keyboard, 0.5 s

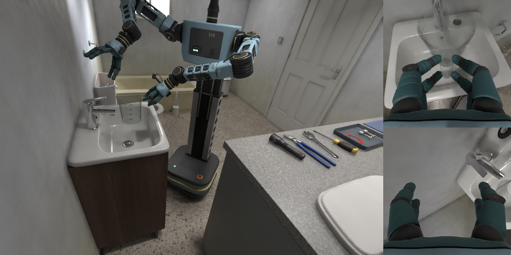R -376 244 816, -49 64 -59, 41 77 49, 112, tips 19 -66 131, 19 66 131, -19 66 131, -19 -66 131. L -191 418 884, -75 65 -14, -17 2 99, 16, tips 19 15 131, 19 -17 131, -19 -17 131, -19 15 131. Camera 695, 6 54 84, 99 -11 0

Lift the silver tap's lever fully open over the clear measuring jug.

R> f26 L> f26 x15
